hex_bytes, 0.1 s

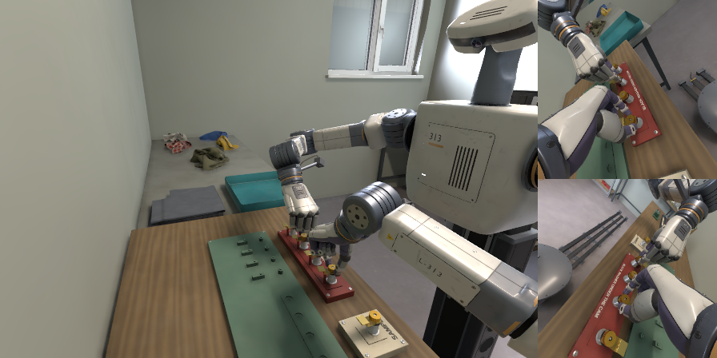R 98 396 644, 0 100 0, 37 0 -93, 8, tips 15 30 124, 17 62 125, 7 45 62, -10 42 57, -22 42 51. L 144 395 511, 0 100 0, 37 0 -93, 8, tips 16 -31 124, 16 -63 126, 7 -45 63, -10 -42 56, -22 -41 51. Base. Camera 457, 0 35 94, 100 0 0

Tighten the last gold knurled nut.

8057FF8037FF8007B0E0A8008008008008008008008008008008008008008008008008008008007FF7BDDFE800800800800800800800800800800800800800800800800800800
